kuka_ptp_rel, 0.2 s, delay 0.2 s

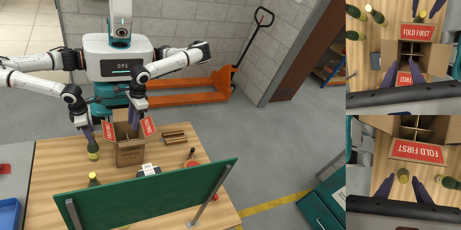R joints 114 59 -113 131 -78 71 -20, 337 -182 987, 0 18 -98, 100 -3 0, 56. L joints 123 16 -105 100 -61 75 -1, 400 -1 1089, 5 -8 -100, -98 -19 -3, 35. Torso joints 400. Base. Camera 1048 -168 1793, -65 36 -67, 34 93 17

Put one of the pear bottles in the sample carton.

R: PTP_REL {A1 -0.01, A2 -0.11, A3 0.08, A4 -0.25, A5 0.23, A6 0.10, A7 -0.23}
R: GRIP(46.2)
L: PTP_REL {A1 -0.42, A2 -1.29, A3 -3.28, A4 -4.20, A5 -3.59, A6 -7.68, A7 6.92}
L: GRIP(49.8)
SET_torso({t1 -0.9})
